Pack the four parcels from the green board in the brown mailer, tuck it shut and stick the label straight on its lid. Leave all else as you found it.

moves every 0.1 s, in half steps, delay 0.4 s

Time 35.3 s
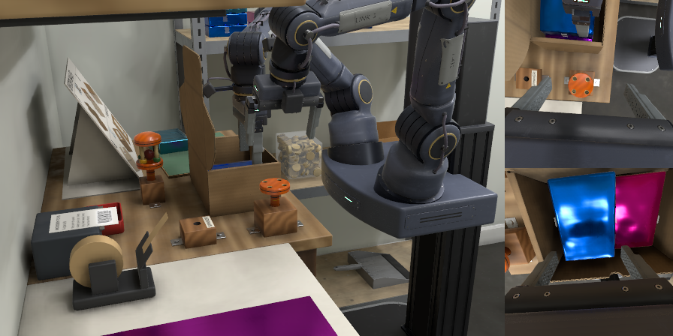C521 R497598530500600500474500596095e516532605 L512579494491594533596500527110e588513506

R469480604500534500500
R466486601500534500500
R462488604501534498500
R459490601501534498500
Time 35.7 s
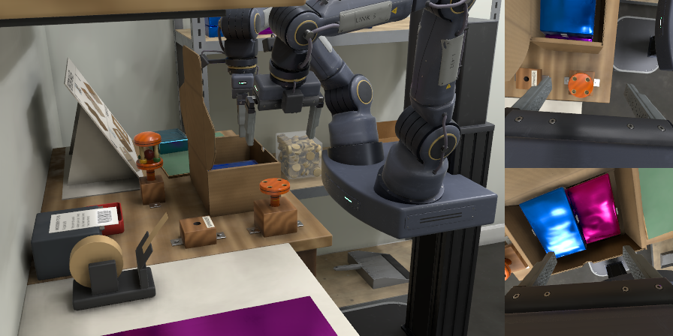C521 R492587546499600499498501600106e518525618 L512579494491594533596500527110e588513506

R457494597500534500500
R452498594500536500500e509496549
R447500590500538500500
R445504583502538501500
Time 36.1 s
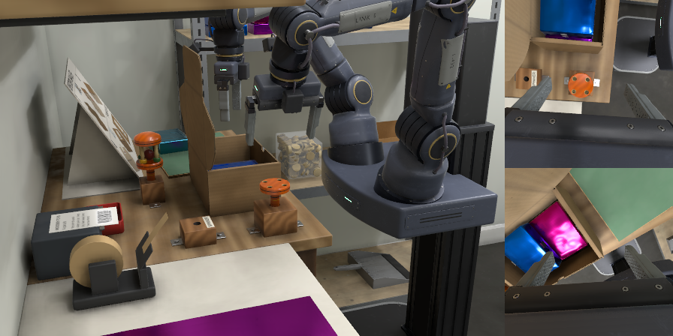C521 R486585565499600499520501598106e523519635 L512579494491594533596500527110e588513506

R444508578502536501500
R441512571500536500500
R439514564500538500500
R436518558500538500500
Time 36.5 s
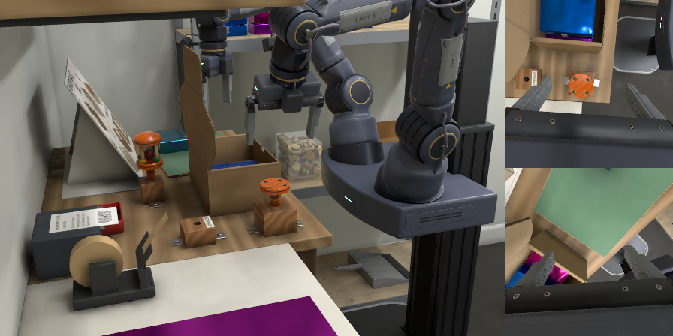C521 R474585588500600499549501587106e526518646 L512579494491594533596500527110e588513506

R433520552502538501500
R433522545502536501500
R432524542502536501500
R437524536500532500500
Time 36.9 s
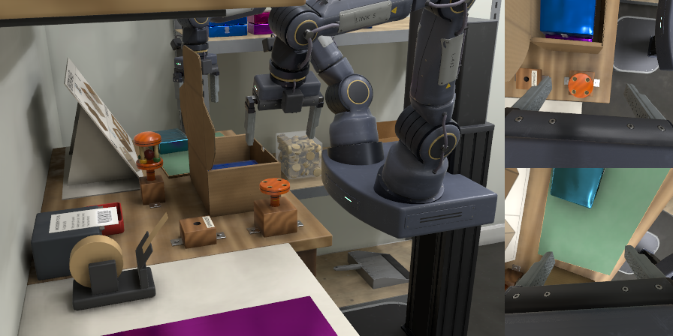C521 R460588603500600500572500570106e524519649 L512579494491594533596500527110e588513506

R450518528499524502500
R474510516500512503500
hold
hold
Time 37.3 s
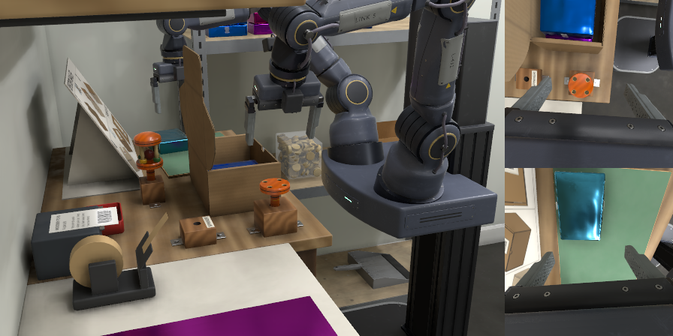C521 R445593613500600501588500548106e517524647 L512579494491594533596500527110e588513506

R503496500500500500500
R502498501
hold
hold
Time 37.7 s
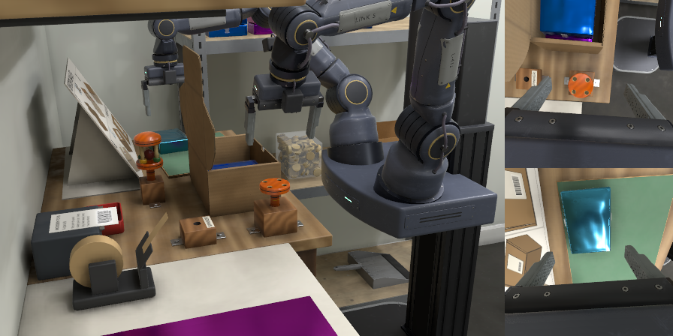C521 R440595615499600501592500540106e512528646 L512579494491594533596500527110e588513506

hold
R503498500
hold
R503498500
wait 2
R506530495
R509562487e488512506
R511572488498500499500e485516507
R507562493
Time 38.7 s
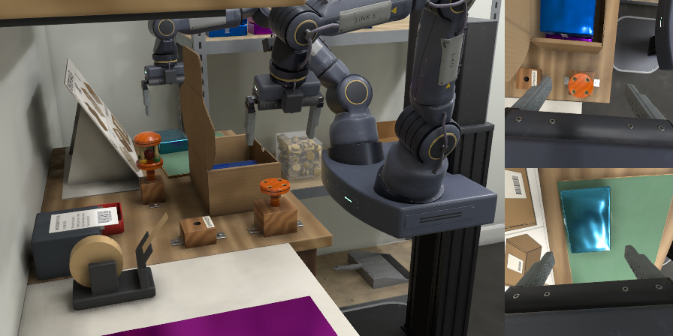C521 R440595615500600501592500540106e512528646 L512579494491594533596500527110e588513506

R505552496
R503544500
R502526501
hold
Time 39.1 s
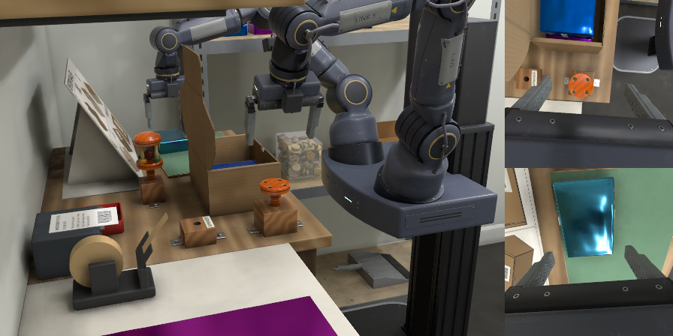C521 R441605613500600500592500540106e510530647 L512579494491594533596500527110e588513506

hold
R502498501500498500464
R502498501
hold
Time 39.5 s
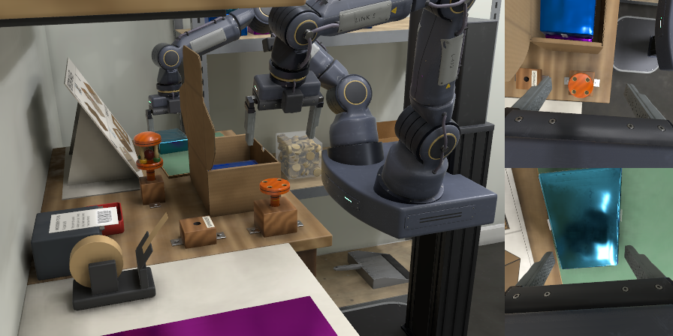C521 R442615613500600500592500540106e508532647 L512579494491594533596500527110e588513506

hold
hold
hold
hold
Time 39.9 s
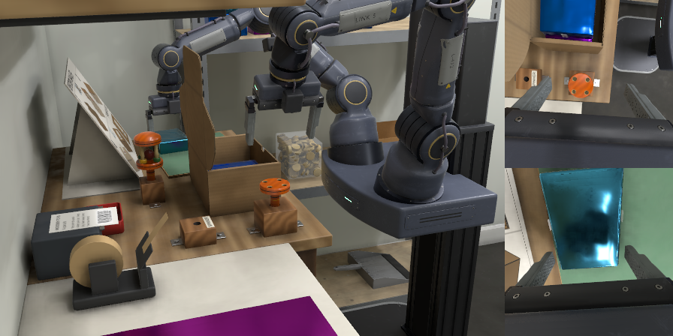C521 R442615613500600500591500541106e508532647 L512579494491594533596500527110e588513506

hold
R506464499500496500500
R511432495500490500500
R529424487501478498500
R548432478502468497500
R561442470504464495500
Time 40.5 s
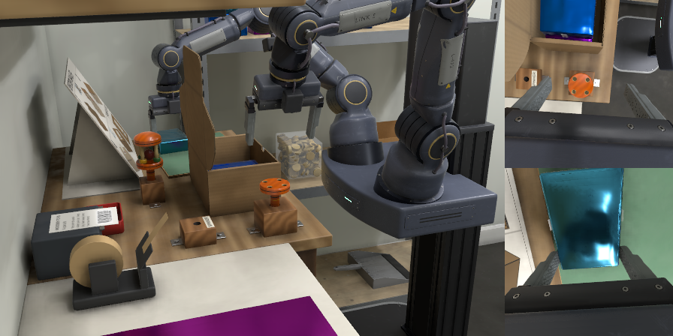C521 R442615613500600500591500541091e508532647 L512579494491594533596500527110e588513506

R567450465502462494500
R570460462502462494500
R574462459502462494500
R576466456504462495500
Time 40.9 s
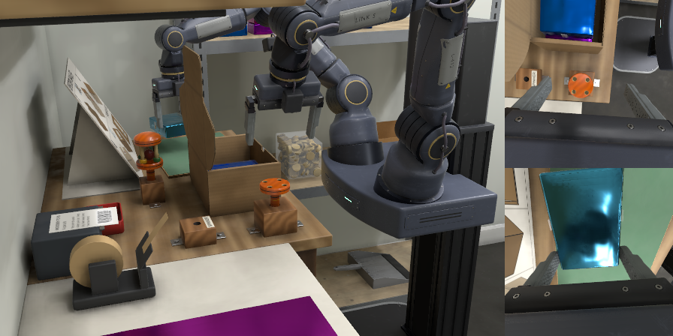C521 R447601610501600501584499554091e514526647 L512579494491594533596500527110e588513506

R574470455504464495500
R576472449504462495500
R575476448501462496500
R570482444502464494500e501496486
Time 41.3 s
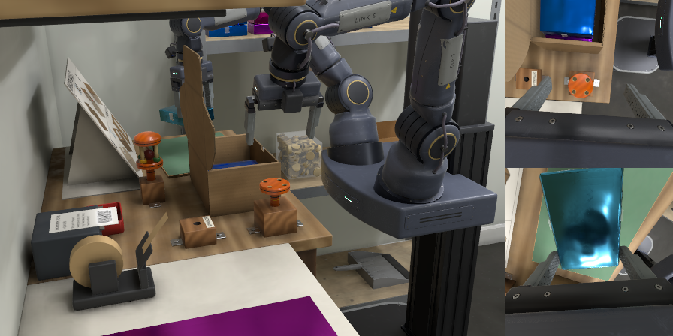C521 R462591601505600503565495576091e521521647 L512579494491594533596500527110e588513506

R566484439502462494500e492502477
R556488437502462494500
R548490431501464496500
R535494424502462497500
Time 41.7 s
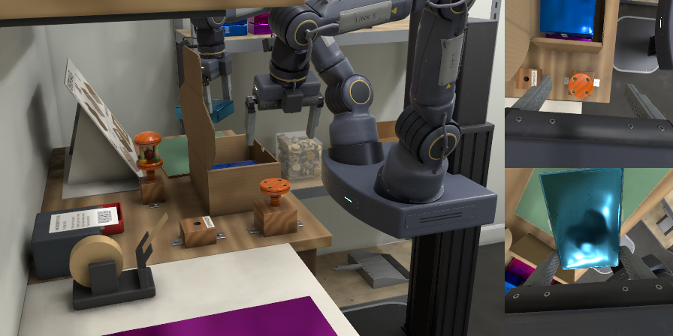C521 R478586590506600507541491591091e526518645 L512579494491594533596500527110e588513506

R520496421502462497500
R506498423501462496500
R497500426501464496500
R491500434502466497500
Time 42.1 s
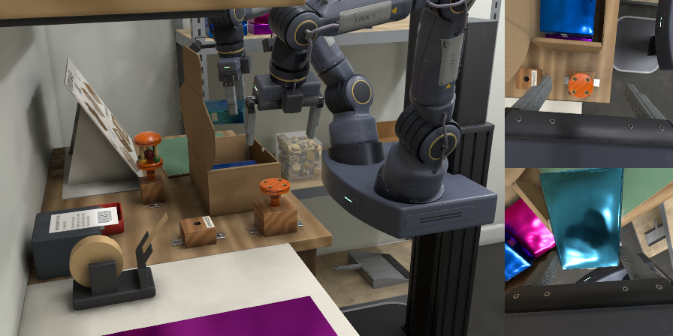C521 R490583576508599511513488598091e524519638 L512579494491594533596500527110e588513506

R493500445502470497500
R497500470501482498500
hold
R500498503
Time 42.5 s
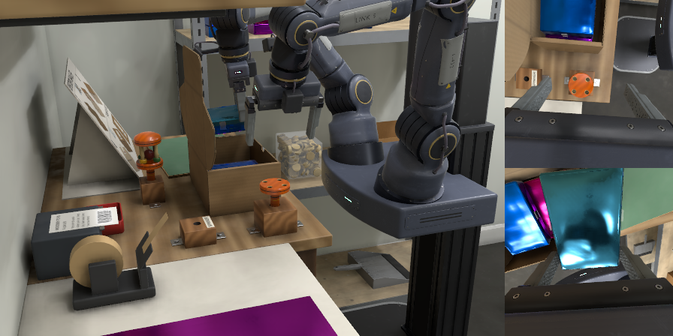C521 R492583559508599514485487598091e518524623 L512579494491594533596500527110e588513506

hold
R500502503
R499526504499502502500
R499552504e485510511
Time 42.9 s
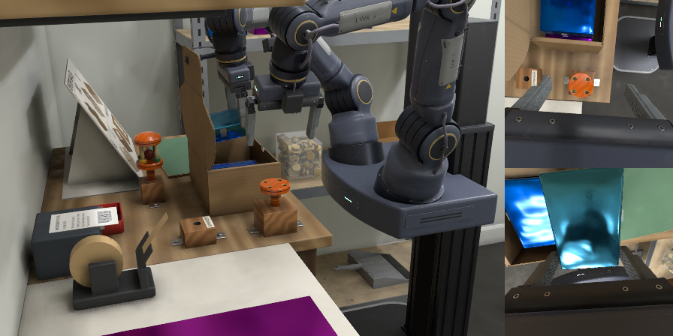C521 R491583551507598517470486594091e516528614 L512579494491594533596500527110e588513506

R500558503497500500500
R502554501496500499500
R504542498490502497500
R504536495485502497500
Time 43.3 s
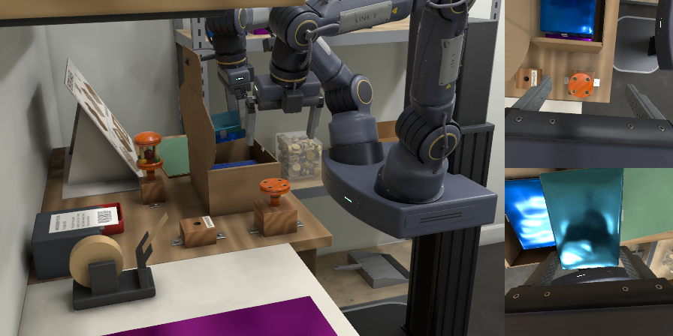C521 R490586551507598517471486595091e515528614 L512579494491594533596500527110e588513506

R505534494484502496500
R505532494485502494510
R502518497490500497504
R502504501
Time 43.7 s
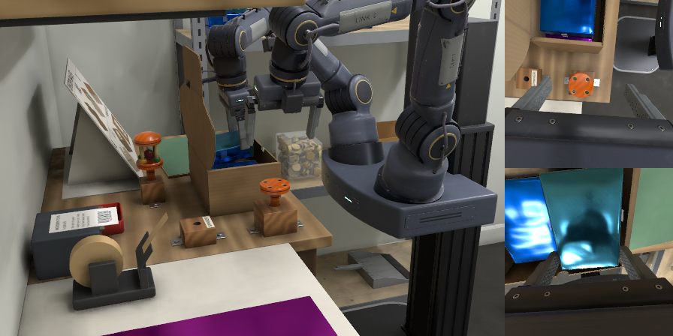C521 R490597551508599513471490595091e512530617 L512579494491594533596500527110e588513506

hold
hold
hold
hold
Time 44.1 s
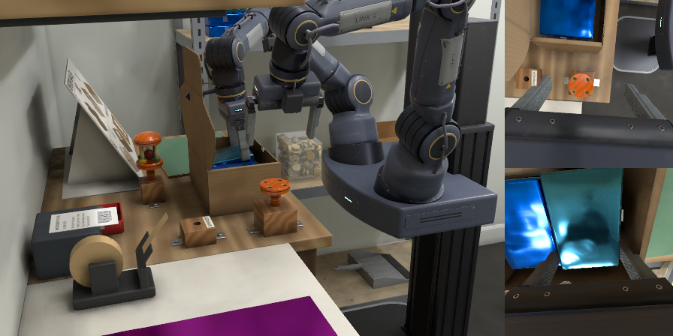C521 R491604549511599503472500596099e510531620 L512579494491594533596500527110e588513506

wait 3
R500500503
hold
hold
R500498503
hold
R500494503 L500498503500500500460
R500468503 L496492502500500500460
R500442503497496500460 L492486501498500499460
R495436511492482504460 L489484502497500500500
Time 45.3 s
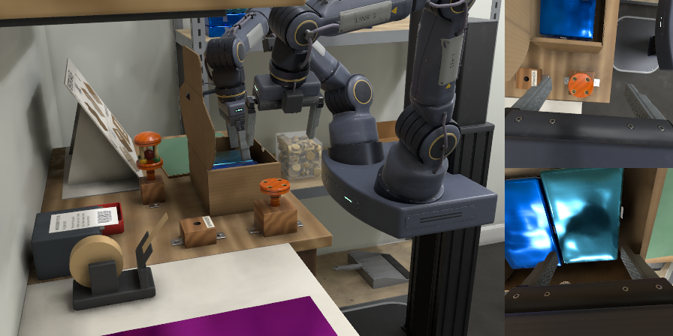C521 R491604549511599502472501596095e510531621 L512579494491594533596500527110e588513506

R486440522487472508460 L487482501497500500460
R477446538484468508500 L484478501496500499460
R470450548484466508460e506488564 L482478502496500499468
R463452555483466510470 L480476500
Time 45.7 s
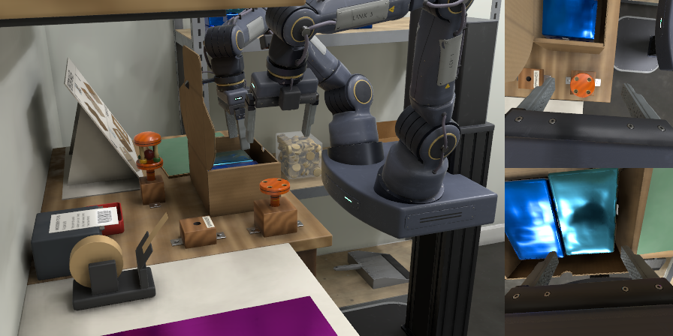C521 R490596550510599501469502595095e512529622 L510578494491594533596500527093e587513506

R462458556484468508500 L478476499497500498500
R461460558484468508500 L478474499496500499500
R460462555484466508500 L478476499496500499500
R464466550484466508500 L478476499496500499500
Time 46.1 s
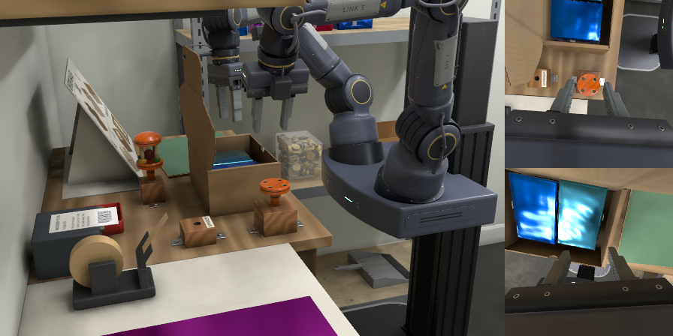C521 R485584558504600491446510584055e514525633 L507573493491595530596500527039e585513506

R463470545484466508500 L474478498496500499500
R464476540484468508500 L474482498496500499500
R467478535483468510500 L475484497494498498500
R468480531483466510500 L472484497494498498500
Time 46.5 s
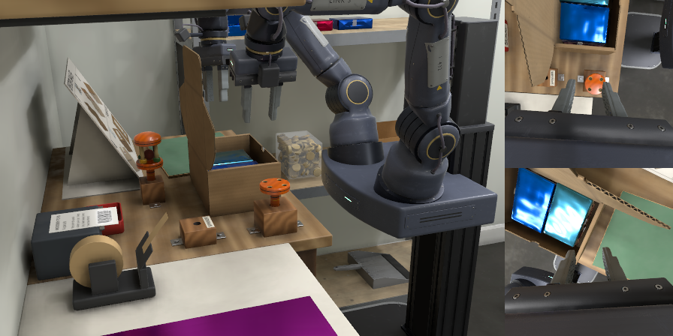C521 R476576570501598480427515566040e517524646 L501568493492596527596500527040e580514505

R471482523484466508500 L472486497494500498500
R472486519484466508500e480524520 L471490496494500498500
R474490516484468508500e477526518 L471492496494500498500
R476494512484468508500e478526514 L472492497493500500500
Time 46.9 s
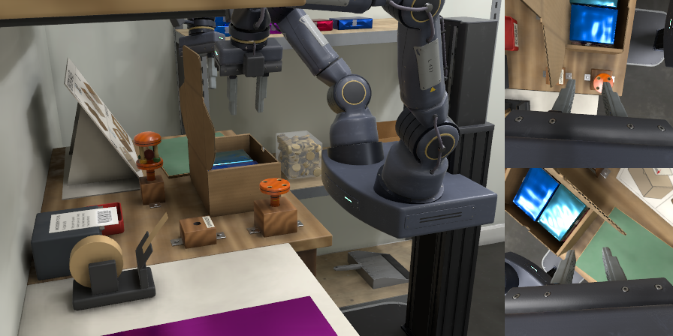C521 R468571578501595468412516544040e518525655 L495564492493597524596500528040e573516505

R478494506483466510500e473528510 L474494496494500501500
R479496502485468511500 L478498496496500499500
R480498500486468509500 L480500498494500498500
R481502499484466508500 L481500499
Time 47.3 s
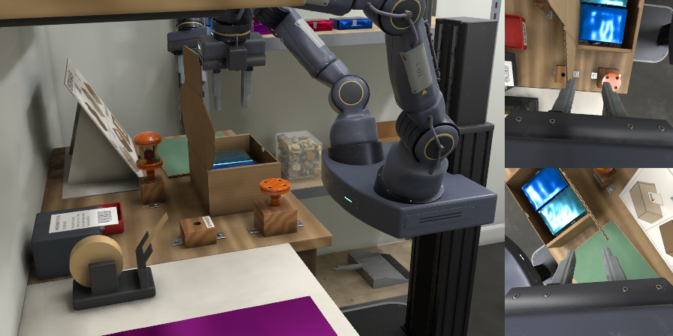C521 R461568582505590457403514518040e515529660 L488562491495598519596499528040e565519506

R481502496484468508500 L484500498497500500500
R484502496485472507500 L487500498497500500500
R489500495488478506500 L491500499
R497500498495488504500 L497500500498500499500
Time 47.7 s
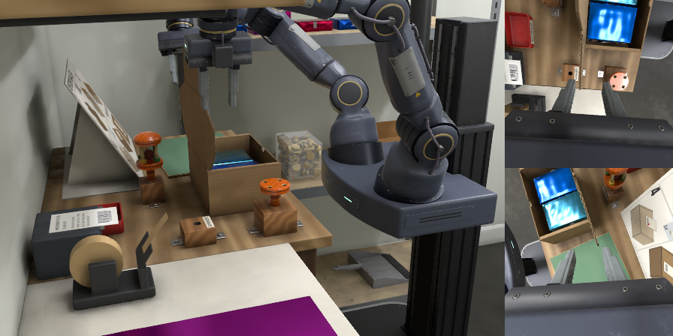C521 R457568582511585449401508492040e510535661 L483562490496599515596500528040e559522507

R501498498499496502500
L503498500
hold
hold
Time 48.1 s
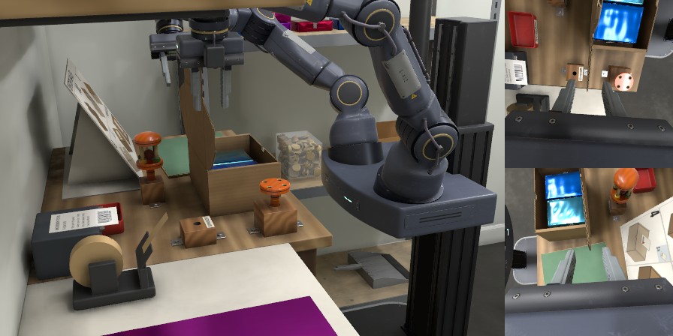C521 R453568582517581444404502474040e504541660 L480562490496599514596500528040e555524507

hold
L503498502
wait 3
R505514489 L503514502
R509528477499498502500 L502530504500498500500
